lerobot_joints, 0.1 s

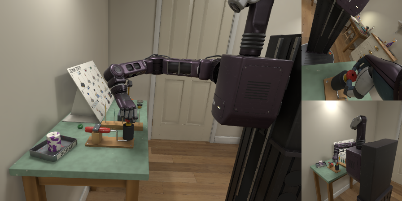R joints 88 32 -94 88 125 -79 -84, 439 -39 100, 0 0 -100, -71 71 0, 13, tips 14 21 91, 14 56 92, 5 37 53, -8 35 47, -18 35 43. Torso joints 605. Base. Camera 338 602 400, 3 -95 -30, -100 -5 7
{"j1.pos": 87.8, "j2.pos": 31.6, "j3.pos": -94.0, "j4.pos": 87.9, "j5.pos": 125.2, "j6.pos": -78.6, "j7.pos": -84.0, "grip.pos": 16, "thumb_x.pos": 13.8, "thumb_y.pos": 21.2, "thumb_z.pos": 90.8, "index_x.pos": 14.4, "index_y.pos": 56.0, "index_z.pos": 92.5, "middle_x.pos": 5.1, "middle_y.pos": 37.5, "middle_z.pos": 53.0, "ring_x.pos": -8.3, "ring_y.pos": 35.3, "ring_z.pos": 47.4, "little_x.pos": -18.4, "little_y.pos": 34.7, "little_z.pos": 43.1, "t1.pos": 604.8, "forward.pos": 0.0, "left.pos": 0.0, "turn_left.pos": 0.0}

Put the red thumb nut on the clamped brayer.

{"j1.pos": 87.9, "j2.pos": 32.0, "j3.pos": -94.0, "j4.pos": 88.2, "j5.pos": 125.2, "j6.pos": -78.1, "j7.pos": -83.3, "grip.pos": 0, "thumb_x.pos": 14.2, "thumb_y.pos": 26.8, "thumb_z.pos": 88.7, "index_x.pos": 15.9, "index_y.pos": 47.3, "index_z.pos": 88.8, "middle_x.pos": 5.1, "middle_y.pos": 37.5, "middle_z.pos": 52.9, "ring_x.pos": -8.3, "ring_y.pos": 35.8, "ring_z.pos": 46.8, "little_x.pos": -18.2, "little_y.pos": 34.8, "little_z.pos": 43.2, "t1.pos": 604.8, "forward.pos": 0.0, "left.pos": 0.0, "turn_left.pos": 0.0}
